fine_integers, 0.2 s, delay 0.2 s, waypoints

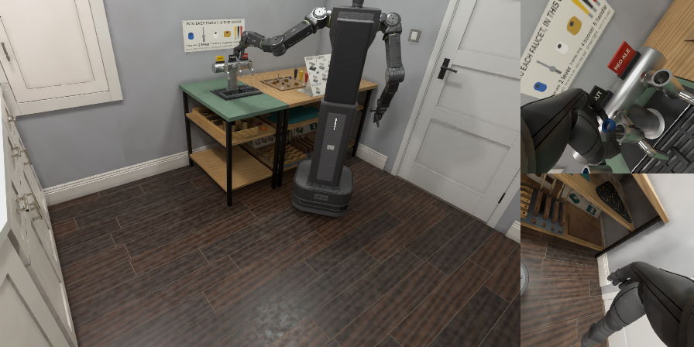R 162 -300 661, -7 -18 -98, 99 13 -9, 81, tips 13 -10 103, 18 89 104, 3 90 105, -11 90 102, -24 88 86. L 144 751 1007, -10 17 -98, -74 -68 -4, 8, tips 14 -24 90, 15 -53 92, 5 -37 57, -8 -34 51, -18 -34 46. Base. Camera -2036 72 1515, 82 18 -55, 24 -97 5
16248,-30047,66106,20100,23084,-2847,8060,1265,-1045,10327,1770,8905,10425,335,8966,10526,-1050,8997,10215,-2363,8789,8573,14433,75059,100724,-27652,12097,2340,816,1445,-2406,9021,1468,-5286,9190,527,-3677,5701,-809,-3449,5054,-1792,-3388,4587,0,0,0

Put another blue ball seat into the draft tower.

16325,-30112,66055,20032,23014,-2996,8060,1252,-1034,10329,1776,8898,10428,330,8961,10529,-1056,8989,10218,-2367,8783,8577,14041,75617,100242,-27775,11771,2492,447,1418,-2513,8938,1505,-4968,9067,528,-3679,5713,-815,-3444,5054,-1740,-3385,4514,72,-18,0
